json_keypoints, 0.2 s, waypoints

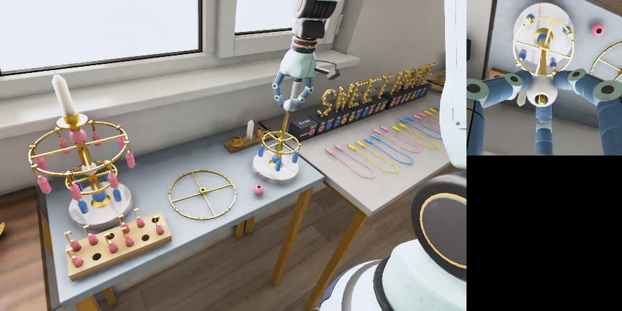R 440 -148 242, 1 0 -100, 18 98 0, 27, tips 0 -22 147, 17 9 147, -20 11 146. Base. Camera -16 363 574, 63 -46 -62, -54 -84 7
{"arm": {"points": [438.5, -147.9, 361.6, 435.7, -171.1, 241.6, 444.0, -125.0, 241.6], "thumb": [0.0, -22.3, 146.5], "index": [17.0, 9.4, 146.7], "middle": [-19.8, 10.9, 146.4]}, "base": [0.0, 0.0, 0.000]}

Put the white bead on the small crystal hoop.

{"arm": {"points": [435.1, -164.1, 342.8, 436.5, -164.9, 221.7, 442.0, -134.2, 225.7], "thumb": [0.0, -18.1, 145.1], "index": [13.8, 7.2, 145.4], "middle": [-16.5, 8.8, 145.1]}}
